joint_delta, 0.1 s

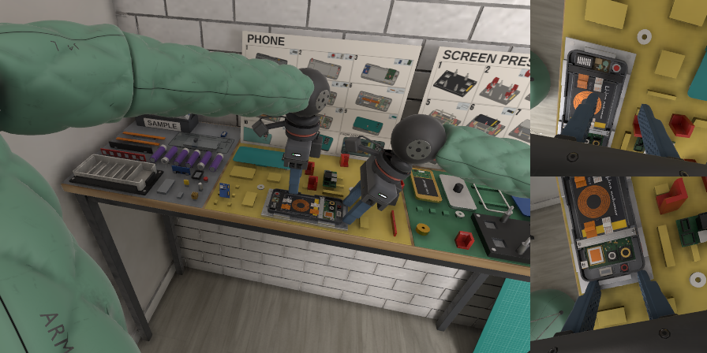R joints 91 8 -84 91 94 -74 -9, 712 290 19, -1 39 -92, 100 3 0, 47. L joints -37 128 32 105 116 -71 -55, 740 416 52, 1 0 -100, 100 3 1, 50. Torso joints 443. Camera 190 362 488, 77 17 -62, 24 -97 3

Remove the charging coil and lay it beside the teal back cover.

R492494502499493519504499 L517495496546496506535500
